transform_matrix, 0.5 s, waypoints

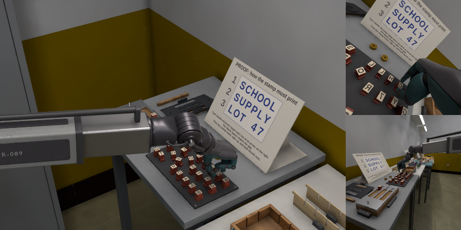R 764 -92 42, 0 1 -100, 99 12 0, 5, tips 15 31 122, 16 65 123, 7 36 87, -9 32 78, -18 32 70. Base. Camera 237 -1026 963, 32 76 -56, 91 -41 -4
matrix: -0.124 0.992 -0.001 0.764 0.992 0.124 0.006 -0.092 0.006 0.000 -1.000 0.042; gripper: 0.005; thumb: 0.015 0.031 0.122; index: 0.016 0.065 0.123; middle: 0.007 0.036 0.087; ring: -0.009 0.032 0.078; little: -0.018 0.032 0.070
base: 0.000 0.000 0.000

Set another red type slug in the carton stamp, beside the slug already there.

matrix: -0.124 0.992 0.000 0.764 0.992 0.124 0.005 -0.091 0.005 0.001 -1.000 0.030; gripper: 0.004; thumb: 0.015 0.032 0.122; index: 0.015 0.065 0.123; ring: -0.009 0.032 0.077; little: -0.018 0.033 0.070
